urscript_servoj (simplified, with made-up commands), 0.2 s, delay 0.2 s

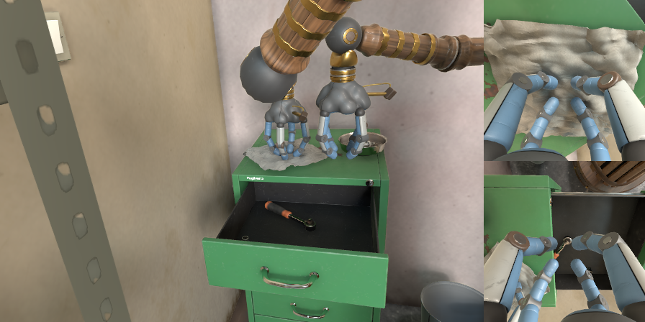R joints 24 44 -87 107 45 -104 -20, 515 59 949, 0 0 -100, -10 100 0, 40, tips 0 -29 178, 30 0 178, 0 30 179, -30 0 179. L joints 17 47 -64 64 41 -89 -9, 768 79 869, 0 0 -100, -69 73 0, 36, tips 0 28 179, 28 0 179, 0 -27 179, -29 1 179. Torso joints 503. Camera -195 620 1297, 86 -34 -38, -40 -91 -10
right: servoj([0.4164, 0.7644, -1.5138, 1.8676, 0.7888, -1.8207, -0.3461])
right: rq_move(203)
right: set_thumb([0.000, -0.029, 0.178])
right: set_index([0.030, 0.000, 0.178])
right: set_middle([0.000, 0.030, 0.179])
right: set_ring([-0.030, 0.000, 0.179])
left: servoj([0.2948, 0.8289, -1.1257, 1.1122, 0.7211, -1.5545, -0.1627])
left: rq_move(208)
left: set_thumb([0.000, 0.028, 0.179])
left: set_index([0.028, 0.000, 0.179])
left: set_middle([0.000, -0.027, 0.179])
left: set_ring([-0.029, 0.001, 0.179])
set_torso([0.503])

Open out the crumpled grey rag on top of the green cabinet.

right: servoj([0.4154, 0.7648, -1.5130, 1.8670, 0.7893, -1.8209, -0.3461])
left: servoj([0.3004, 0.8133, -1.1393, 1.1422, 0.7157, -1.5569, -0.1836])
left: rq_move(192)
left: set_thumb([0.000, 0.038, 0.179])
left: set_index([0.037, 0.001, 0.179])
left: set_middle([0.000, -0.034, 0.179])
left: set_ring([-0.037, 0.000, 0.179])
